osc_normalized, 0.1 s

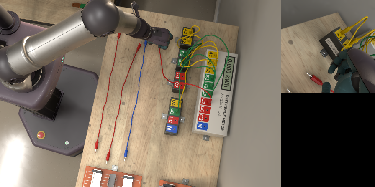R 455 318 36, 5 -13 -99, 92 40 0, 9, tips 18 30 106, 18 65 108, 6 43 74, -10 40 66, -21 39 59. Base. Camera 540 -175 1435, -7 19 -98, 96 28 -2

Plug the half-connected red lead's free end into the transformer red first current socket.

[0.005, 0.003, -0.048, 0.104, 0.046, -0.006, 0.81, 0.000, 0.000, 0.000, 0.000, 0.000, 0.000, 0.000, 0.000, 0.000, 0.000, 0.000, 0.000, 0.000, 0.000, 0.000, 0.000, 0.000, 0.000]
